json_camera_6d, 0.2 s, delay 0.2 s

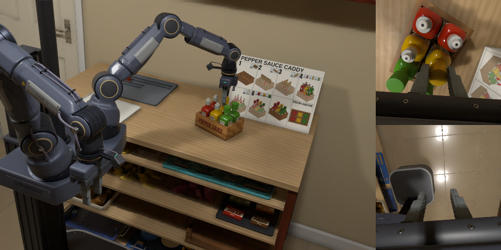R -255 186 1076, -7 86 51, -38 44 -81, 40. L 170 -120 1845, -7 86 51, 32 -46 83, 29. Base. Camera 962, 7 -86 -50
{"right": {"position": [-0.255, 0.186, 1.076], "rotation": [0.921, 0.253, -0.296, -0.382, 0.444, -0.811], "gripper": 0.040}, "left": {"position": [0.170, -0.120, 1.845], "rotation": [-0.945, -0.222, 0.240, 0.319, -0.461, 0.828], "gripper": 0.029}, "base": [0.000, 0.000, 0.000]}

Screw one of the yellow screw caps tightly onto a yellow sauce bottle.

{"right": {"position": [-0.254, 0.186, 1.076], "rotation": [0.921, 0.254, -0.295, -0.382, 0.444, -0.810], "gripper": 0.040}, "left": {"position": [0.171, -0.121, 1.847], "rotation": [-0.356, -0.498, 0.791, 0.932, -0.125, 0.340], "gripper": 0.000}, "base": [0.000, 0.000, -0.001]}
